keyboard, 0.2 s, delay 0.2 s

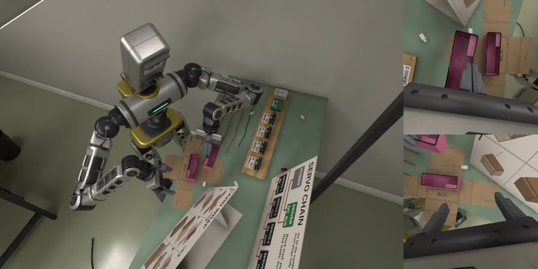R -193 881 374, 49 87 8, 17 0 -99, 93. L -36 896 511, -14 92 -37, -94 0 35, 1. Base. Camera 1015, -6 83 56, 100 7 0

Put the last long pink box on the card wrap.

L> x1 B 0 0 4.8
